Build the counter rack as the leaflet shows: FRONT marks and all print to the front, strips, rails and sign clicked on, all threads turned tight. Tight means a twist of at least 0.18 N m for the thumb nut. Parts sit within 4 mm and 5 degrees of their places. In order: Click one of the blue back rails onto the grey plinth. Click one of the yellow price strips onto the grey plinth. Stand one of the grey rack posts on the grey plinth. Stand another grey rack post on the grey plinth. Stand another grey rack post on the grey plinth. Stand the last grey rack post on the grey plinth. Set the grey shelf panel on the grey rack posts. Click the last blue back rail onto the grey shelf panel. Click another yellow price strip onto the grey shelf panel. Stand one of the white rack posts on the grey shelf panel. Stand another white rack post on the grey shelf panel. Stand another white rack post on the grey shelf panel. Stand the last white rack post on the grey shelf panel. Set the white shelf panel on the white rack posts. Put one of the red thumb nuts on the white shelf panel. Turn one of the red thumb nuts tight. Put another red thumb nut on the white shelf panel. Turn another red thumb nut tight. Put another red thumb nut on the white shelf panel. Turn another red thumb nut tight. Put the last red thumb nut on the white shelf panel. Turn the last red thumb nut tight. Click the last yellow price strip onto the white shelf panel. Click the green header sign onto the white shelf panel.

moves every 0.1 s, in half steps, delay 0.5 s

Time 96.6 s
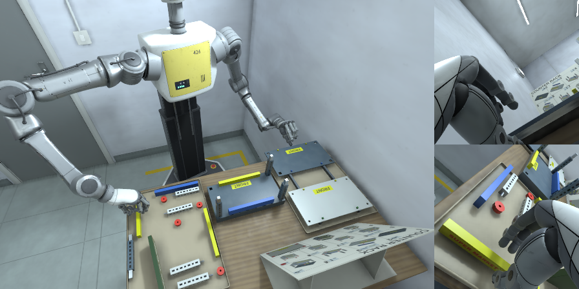C545 R409704367504599487596500528035t514525634i525576635m506576635r489543571e339591399 L590704467526526407493596525028t512492634i525435638m505459613r489459615e524683579

R501510502t500503500i500497500m500497500
R501522502t501504500i500495500m500495500
R499524502t501504500i500495500
R499518502t501504500m500496500
R501510502t501510498i500495499m500495499r500500499
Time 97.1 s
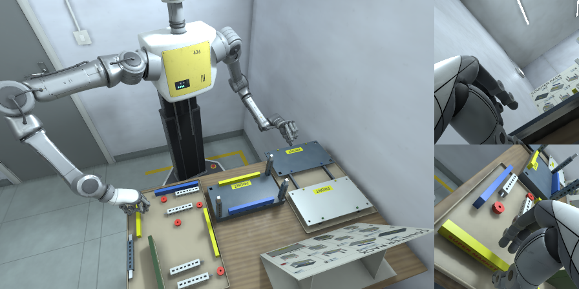C545 R410704368504599487596500528035t514525634i525576635m506576635r489543571e339591399 L590704467526526407493597525028t512492634i525435638m505459613r489459615e524683579

Rt500499500i500499500m500499500r500500501
Rt500501500i500499500m500499500r500500501
Rt499497501i500501500m500502500
Rt501505501i500492500m500492500
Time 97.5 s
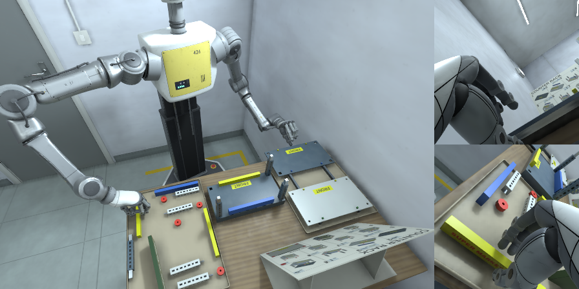C545 R410708368504599487596500528028t515528634i525572635m506572635r489543571e340593398 L590704467526526407493596525028t512492634i525435638m505459613r489459615e524683579

Rt502513500i500491500m500488499
Ri499490499m500488498
Rt502512499i499490498m500491498
Rt503519496i498487497m499487495
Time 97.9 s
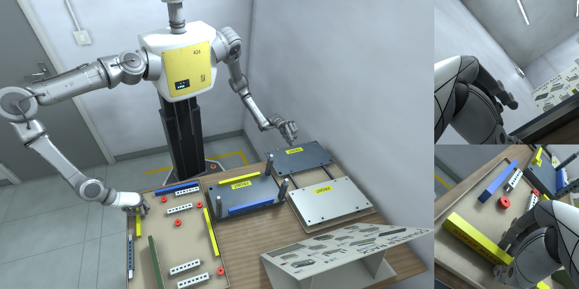C545 R410710368504599487596500528021t515532634i525569635m506569635r489543572e340595398 L590704467526526407493596525028t512492634i525435638m505459613r489459615e524683579

Rt505526492i498486496m499484493
Rt506532488m499483490
Ri497488495m499482489
Rt507534486
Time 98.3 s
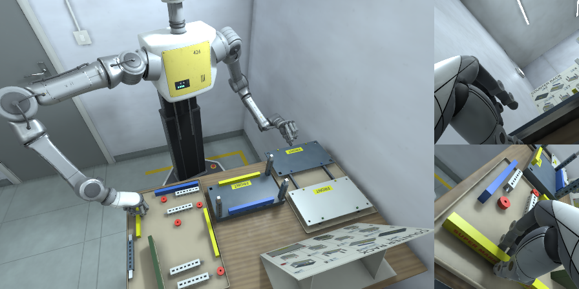C545 R410709368504599487596500528010t516536636i525562636m507562636r489543572e340594398 L590704467526526407493597525028t512492634i525435638m505459613r489459615e524683579

Rt507535485
hold
hold
R501488502
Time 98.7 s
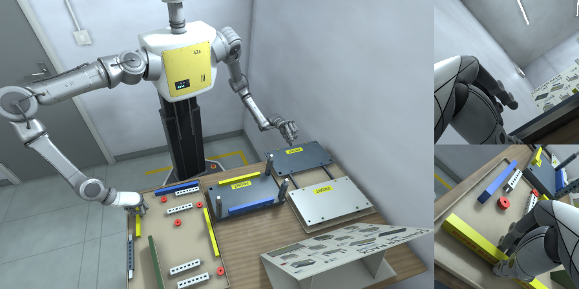C545 R410709368504599487596500528008t516536636i526561636m509560636r489543572e340594398 L590704467526526407493597525028t512492634i525435638m505459613r489459615e524683579

R503478503
R518476503500494500500
R534482502501490502500
R544488501501490504500
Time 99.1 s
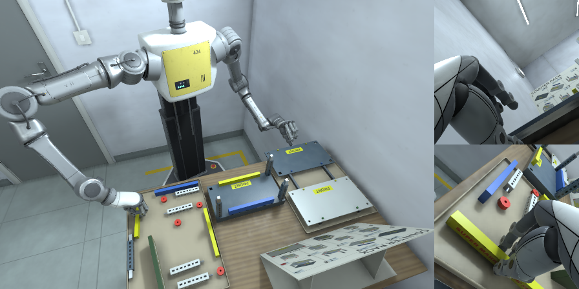C545 R410709368504599487596500528008t516537636i525562636m503560635r489543572e340594398 L590704467526526407493597525028t512492634i525435638m505459613r489459615e524683579

R544494500500494506500
R530504502500496506500
R516514504499498504500
R506516505
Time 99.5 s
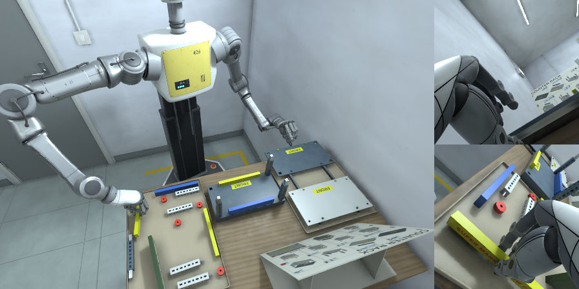C545 R412706368504599487595500531008t516537636i525562636m503559635r489543572e340592398 L589704467526526407493597525028t512492634i525435638m505459613r489459615e524683579

R501514502
R499510502
R501508502
R501504502
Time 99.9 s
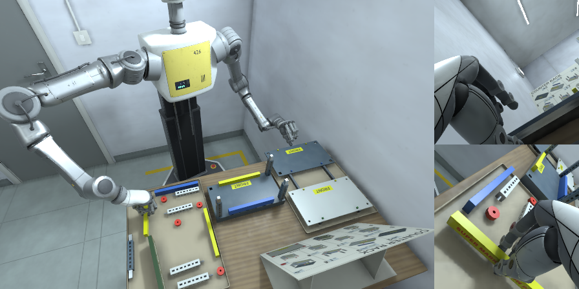C545 R419706367500599488594504535008t516537636i525562636m503559635r489543572e346592392 L590704467526526407493596525028t512492634i525435638m505459613r489459615e524683579

hold
hold
Rt498484499i500510500m498509499
Rt498484498i499509500
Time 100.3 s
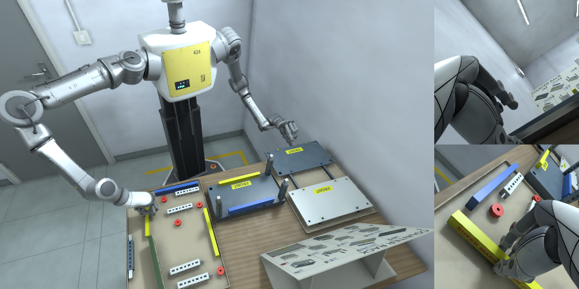C545 R420709368500599487594505535008t516537636i525562636m503560635r489543572e347594391 L590704467526526407493596525028t512492634i525435638m505459613r489459615e524683579

Rt498483497i499509500m497509499
Rt498488499i500509501m499511501
Rt500499501i501508501m500505501
Rt500503502i502505502m501502501
Rt501505501i503497501
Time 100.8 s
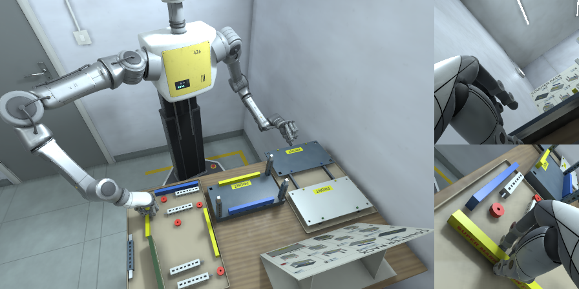C545 R420710368500599487594505535010t516536636i525563636m502560634r489543572e348595391 L590704467526526407493597525028t512492634i525435638m505459613r489459615e524683579

R501500502i502491500m501498500
Rt500502500i501489499
Ri499488498
Ri497493498
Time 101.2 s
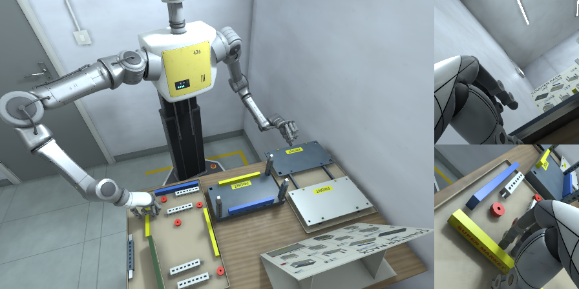C545 R420710368500599487594504535039t513519634i524573636m500573634r489543572e347595391 L590704467526526407493597525028t512492634i525435638m505459613r489459615e524683579

Ri497501499
Ri499507500
Rt500502500i501509501m501501501
R501488502t501505499i502509500m504502501
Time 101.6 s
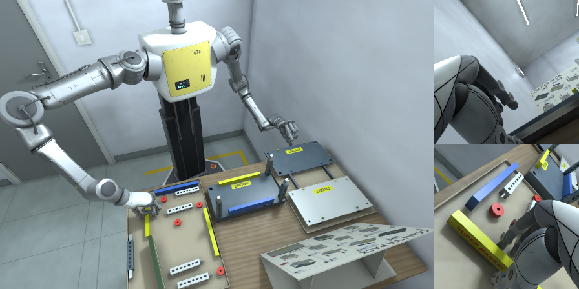C545 R420710368500599487594504535030t514523635i527567637m501571635r489543572e348595391 L590704467526526407493597525028t512492634i525435638m505459613r489459615e524683579

R501470502t501504499
R501462502500506500500m503501500
R498468501502518499500m502500500
R499476496502530499500
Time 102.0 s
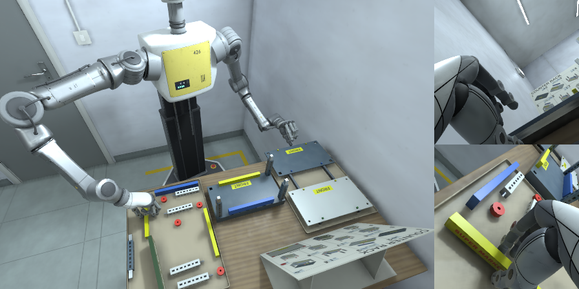C545 R420710368500599487594504535027t514524635i524564635m502571635r489543572e348595391 L590704467526526407493597525028t512492634i525435638m505459613r489459615e524683579

R500482492501536498500
R498486488503538497500
R498488486503538497500
R498490486504538499500
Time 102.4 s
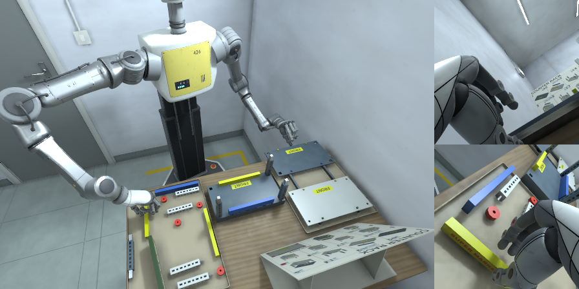C545 R420705368500599487594505533028t515528634i526572635m506573636r489543572e347591392 L590704467526526407493597525028t512492634i525435638m505459613r489459615e524683579

R498490486503538497500
R497492484503538497500
R495494485503538497500
R497494484505538496500
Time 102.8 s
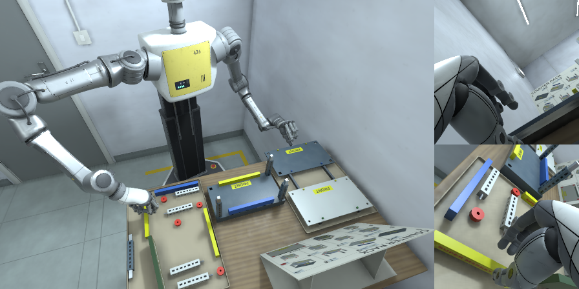C545 R420701366498599490599503510028t515529634i526572635m507573636r489543572e343589395 L590704467526526407493597525028t512492634i525435638m505459613r489459615e524683579

R496496487505538496500
R498496486505538496500
R498496486505538496500
R498496486505538496500
